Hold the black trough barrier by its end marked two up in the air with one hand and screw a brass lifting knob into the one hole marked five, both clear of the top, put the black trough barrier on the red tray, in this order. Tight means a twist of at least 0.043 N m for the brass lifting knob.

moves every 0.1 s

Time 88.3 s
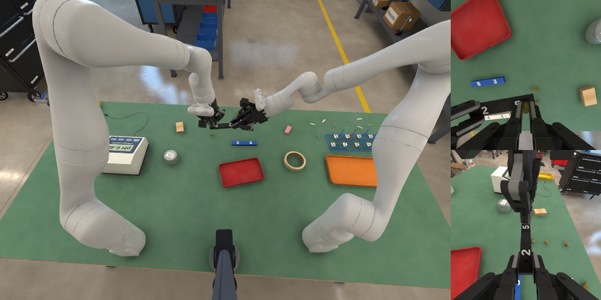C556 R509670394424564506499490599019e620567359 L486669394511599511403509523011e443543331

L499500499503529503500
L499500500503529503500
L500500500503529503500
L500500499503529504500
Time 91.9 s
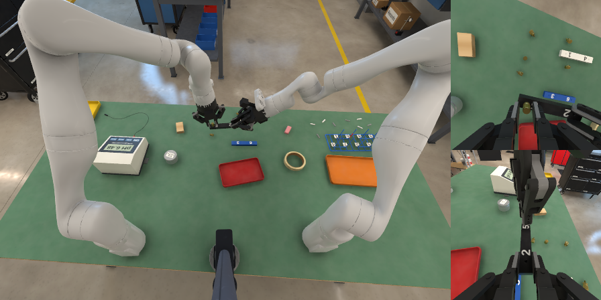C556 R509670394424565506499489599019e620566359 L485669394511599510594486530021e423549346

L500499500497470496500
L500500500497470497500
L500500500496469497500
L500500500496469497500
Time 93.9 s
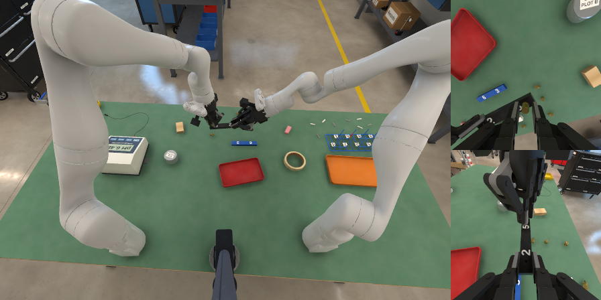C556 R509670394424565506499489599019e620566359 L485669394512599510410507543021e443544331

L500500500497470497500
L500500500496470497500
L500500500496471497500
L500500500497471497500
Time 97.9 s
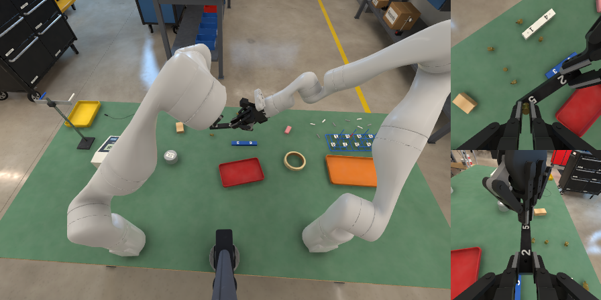C556 R509670394424564506499489599019e620567359 L486670394512599510575498434011e483558315

L499499500505536503500e456472513
L499499500504535503500e459477514
L499499500504535504500e460482515
L499499500504534503500e462486515
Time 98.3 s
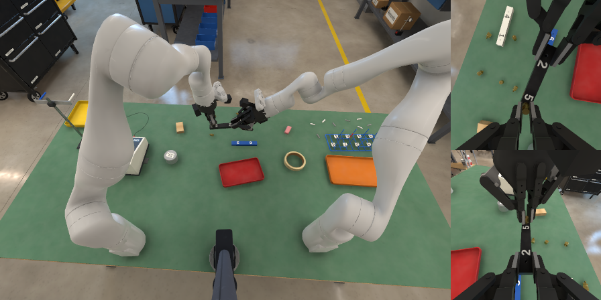C556 R509670394424564506499489599019e621567359 L486670394512599510529507404011e465548321

L499498500504531503500e472491511
L499499500504530503500
L500499500504529503500
L499499500503529503500
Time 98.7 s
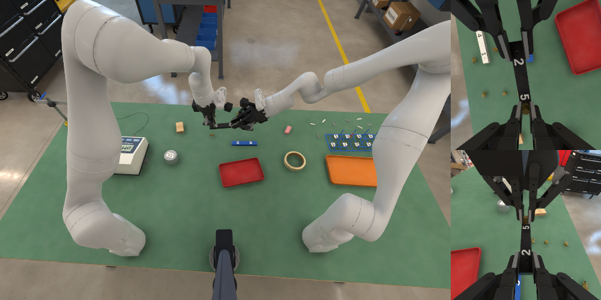C556 R509670394423564506499489599019e621567359 L486670394512599511486512402011e456545325

L499499500503529503500
L499499500503529503500
L500499500504529503500
L499499500504529503500
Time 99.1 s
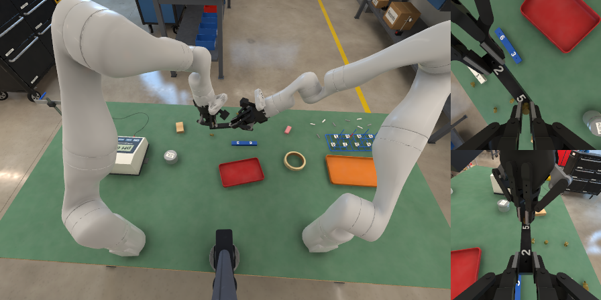C556 R509670394423564506500490599019e621567359 L486669394512599511439516422011e452544327

L499499500503529503500
L499499500503529503500
L500500501503529503500
L500500501504529503500
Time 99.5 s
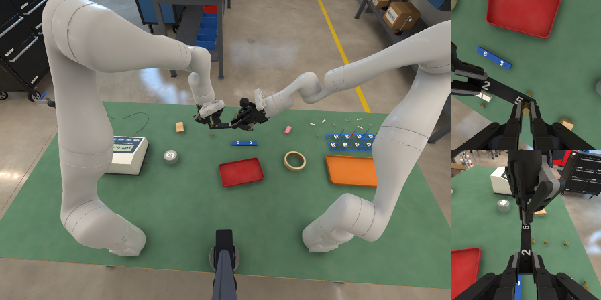C556 R509670395423564507500489599019e621567359 L486669394512599510410515459011e448544329

L499500500504529503500
L499499500504529503500
L499499500503529503500
L500499500503529503500
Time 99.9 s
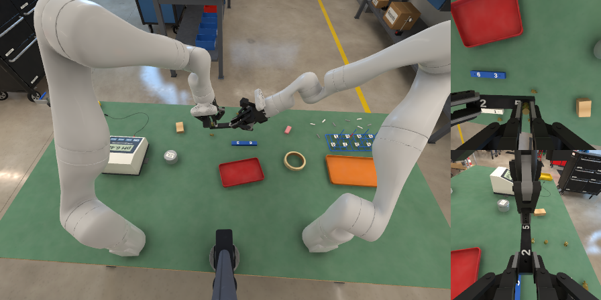C556 R509670395423564507500489599019e621567359 L485669394512599511401512504011e444544331

L500500500503529503500
L500500500504529503500
L500500500504529503500
L500499500503529503500
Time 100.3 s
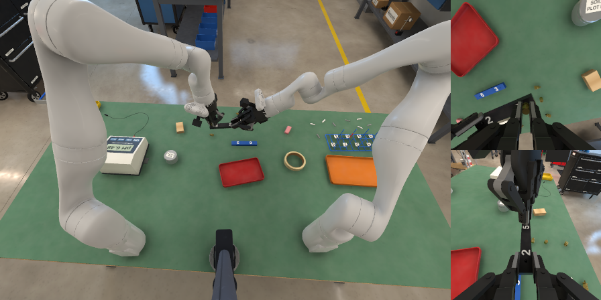C556 R509670395424564507500489599019e621567359 L486669394512599511412506548011e440544333

L500499500503529503500
L500500500504529503500
L500500500504530503500
L500500500503530503500
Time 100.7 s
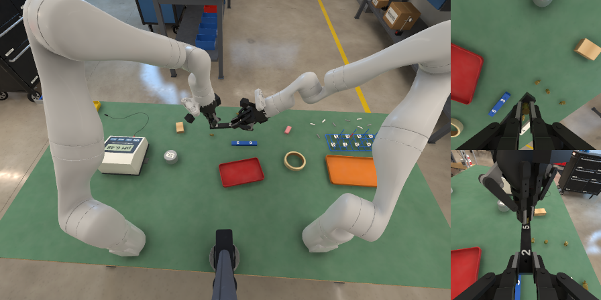C556 R509670394424564507499489599019e621567359 L485669394512599511443498582011e436544336

L500499500504530503500
L500500500504530503500
L500500500504531503500
L500500500503531504500
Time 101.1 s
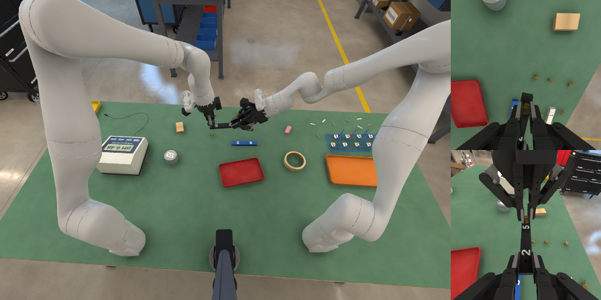C556 R509670394424564507499489599019e621567359 L485669394513599511487491599011e431545339

L500500500503530504500
L500500500504530503500
L500499500504530503500
L500500500503530503500
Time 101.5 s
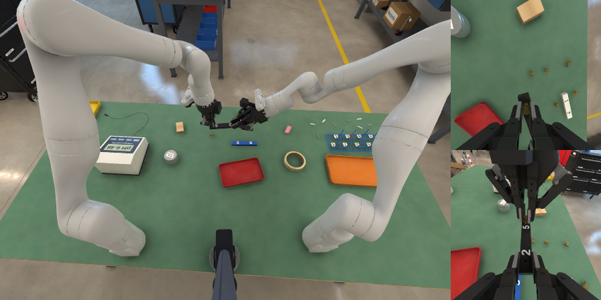C556 R509670394424564506499489599019e620567359 L485669394512599511534486593011e427546342

L501500500503531503500
L500500500504531503500
L500499500504530503500
L500500500503530503500
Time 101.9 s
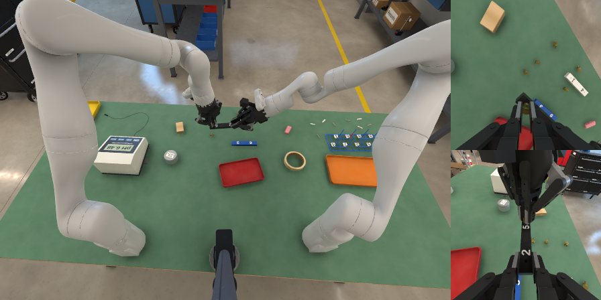C556 R509670394424564506499489599019e620567359 L485669394512599511570483570011e423548345

L500500500503530503500
L500500500504530503500
L500499500504529503500
L500500500503529504500
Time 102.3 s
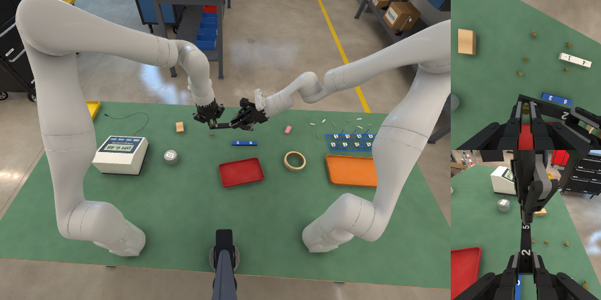C556 R509670394424564506499489599019e620567359 L485669394513599511596485524011e419551348

L500500500503529504500
L500500499504531503500e482515517
L500500499504534504500e471526527
L499500500503528503510e475526526
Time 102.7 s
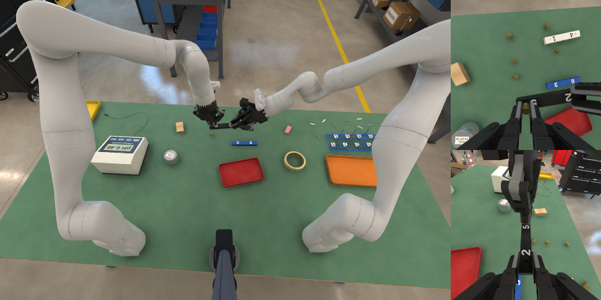C556 R509670394424565506499490599019e620566359 L486669394512599511598490481011e411558356

L500500501501514501500e487515514
Le497505504
hold
hold
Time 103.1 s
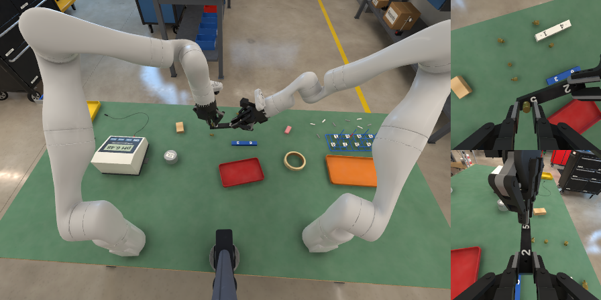C556 R509670395424565506499489599019e620566359 L485669394512599510592492463021e408561359

hold
L500500500499492499500e506493494
L500501500497476498500e519479481
L500500499496464496500e529472472
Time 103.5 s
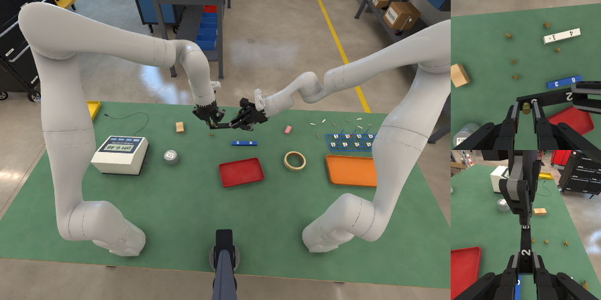C556 R509670394424565506499489599019e620566359 L486670394512599510599489487021e412557355

L500499500496463496500e528475472
L499498501496467496500e526481476
L500498500496469496500e523486479
L500499501496469496500e517491486
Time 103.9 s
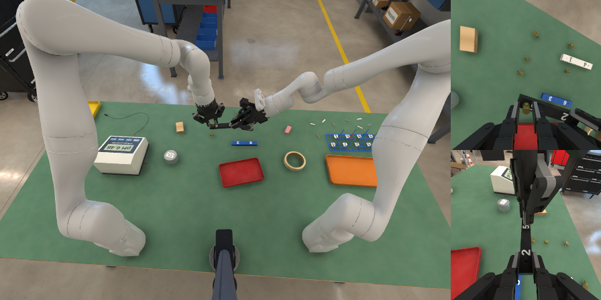C556 R509670394424565506499489599019e620566359 L485669394512599510591484538021e423548345

L500500500496470497500
L500500500496470497500
L501499499497470497500
L500500500496470497500
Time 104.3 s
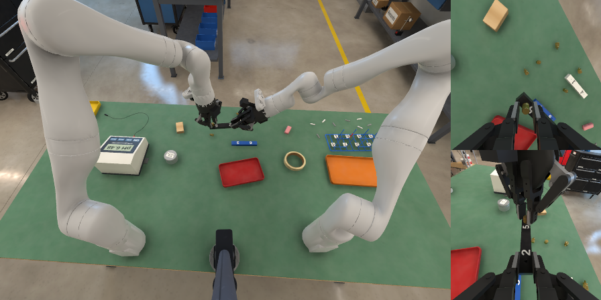C556 R509670394424565506499489599019e620566359 L486669394512599510562484577021e428546341

L500500500496470496500
L499500500496469497500
L501500499496469497500
L500500500497470497500
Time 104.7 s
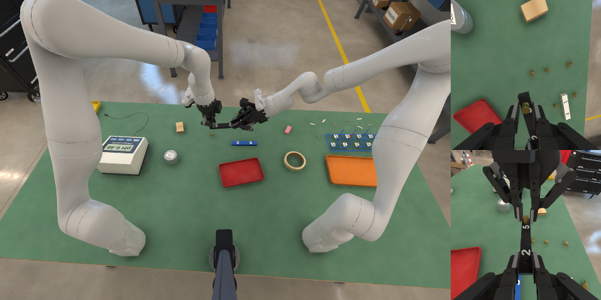C556 R509670394424565506499489599019e620566359 L486669394513599510519488597021e432545338

L499501500497470497500
L500500500496470497500
L500500500496470497500
L500499500497471496500
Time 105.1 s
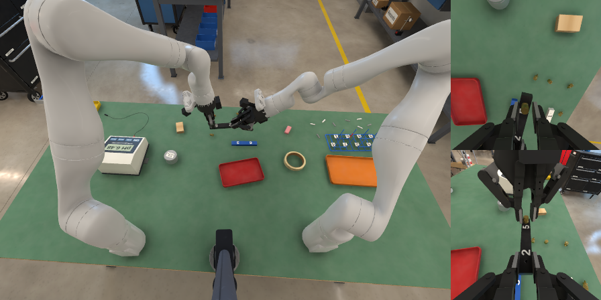C556 R509670394424565506499489599019e620566359 L485669394513599510477493597021e436544336

L500500499496471497500
L500500501496470497500
L501500500496471497500
L499500500497471497500
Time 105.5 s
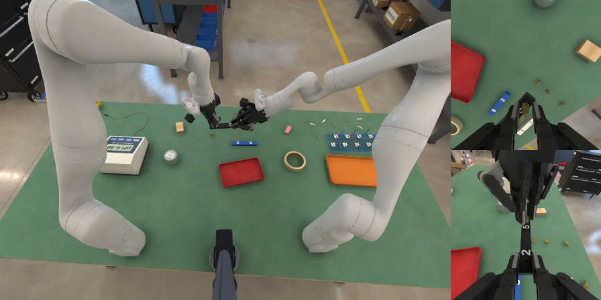C556 R509670394424565506499489599019e620566359 L485669394513599510432501573021e440544334

L500500500497470497500
L500500500496470497500
L500500500496471497500
L501500500496471497500
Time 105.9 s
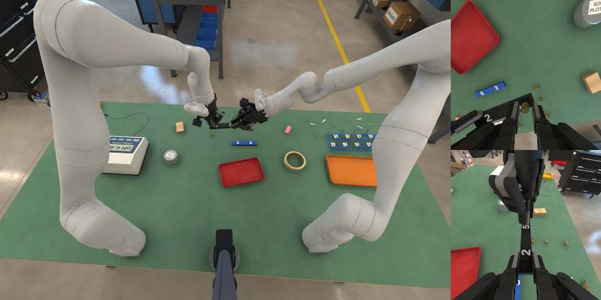C556 R509670394424565506499489599019e620566359 L485669394513599510406509534021e444544331

L500500499496471497500
L500500500496470497500
L500500500496471497500
L500500500497471497500
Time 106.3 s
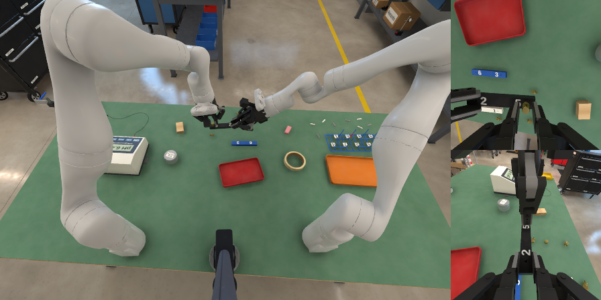C556 R509670394424565506499489599019e620566359 L486669394513599510402514488021e447544329

L500501500497470497500
L500500500496470497500
L499500500496471497500
L500501500496471497500
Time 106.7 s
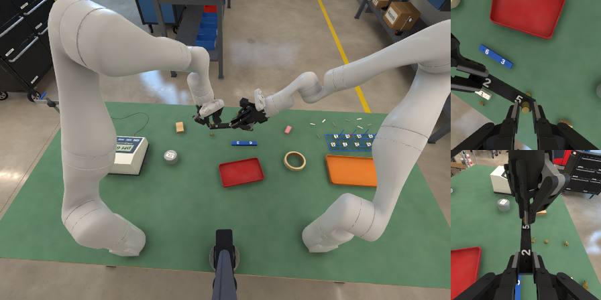C556 R509670394424565506499489599019e620566359 L485669394513599511415517450021e451544327

L501500500496470497500
L500500500496471497500
L500500500496472497500e513503494
L499501500496471497500e514504494
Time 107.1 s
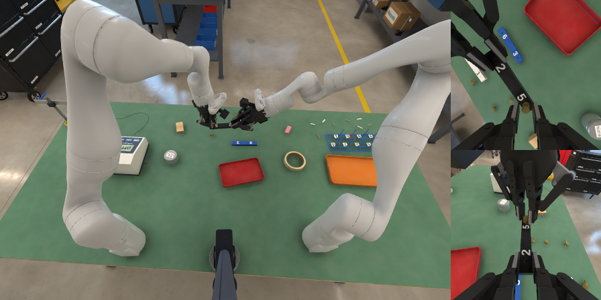C556 R509670394424565506499489599019e620566359 L485670394513599511452516414021e456545324

L500500500496471497500e511503495
L500500500496471498500e509503496
L501500500496472497500e511503496
L500500500496472497500e518506492
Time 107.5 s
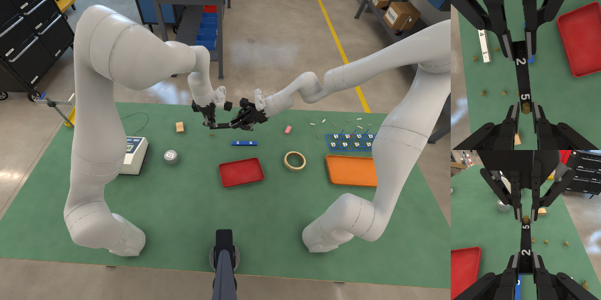C556 R509670394424565506499489599019e620566359 L485669394513599511496511401021e461546322

L499501500496470497500e527510489
L500501499495466497500e535515486
L500501500495462496500e540521486
L501500501495462496500e541525487
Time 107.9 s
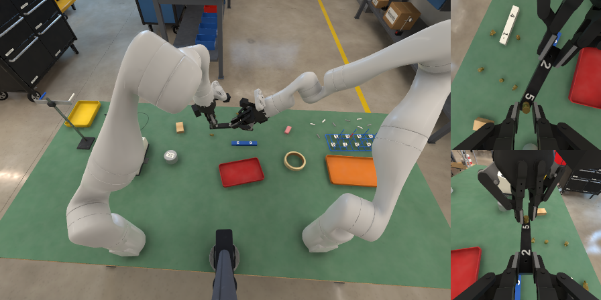C556 R509670394424564506499489599019e620567359 L485670394513599511542504409021e476553317

L500501500495464496500e541530489
L500501501495465496500e540534492
L500501500495466497500e536536495
L500501500496468497500e533537497
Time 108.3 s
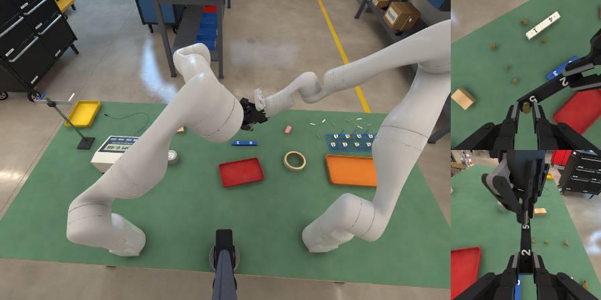C556 R509670394424565506499489599019e620567359 L485669394512599511587495451021e493567313

L500501500496469496500e529538500
L500501500497478497500e519528503
Le507512503
L499502501499499500500
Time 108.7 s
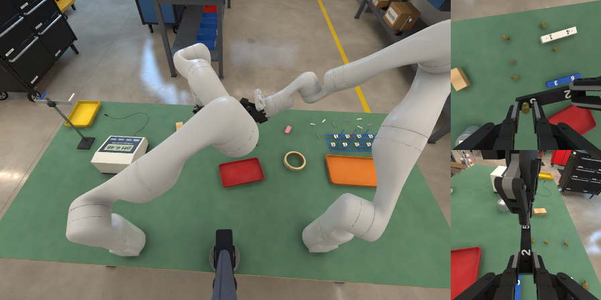C556 R509670394424565506499489599019e620566359 L486669394512599511596491475021e502578312

hold
L499500500500500500479
hold
hold
